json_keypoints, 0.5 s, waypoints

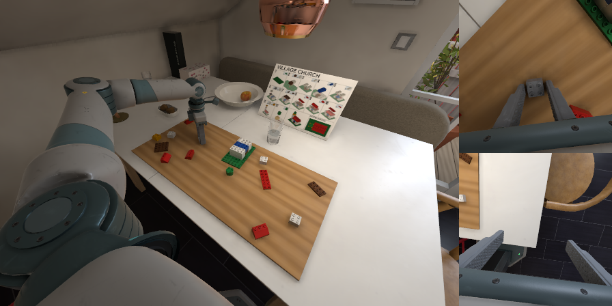R 420 -310 331, 0 0 -100, 0 -100 0, 128. L 566 587 27, 0 0 -100, -52 -86 0, 43. Base. Head 38 43. Camera 119 52 575, 57 45 -69, 62 -78 0
{"right": {"points": [420.4, -309.6, 451.0, 420.1, -235.6, 331.0, 420.1, -383.6, 331.0]}, "left": {"points": [565.9, 587.3, 147.3, 549.5, 560.5, 27.2, 582.0, 614.5, 27.3]}, "base": [0.0, 0.0, 0.000], "head": [0.671, 0.755]}

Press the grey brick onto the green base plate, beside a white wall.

{"right": {"points": [420.5, -310.7, 450.6, 420.4, -236.6, 330.6, 420.4, -384.6, 330.6]}, "left": {"points": [566.4, 587.4, 150.1, 560.7, 578.8, 30.2, 571.0, 595.9, 30.1]}, "base": [-0.8, 0.0, 0.000]}
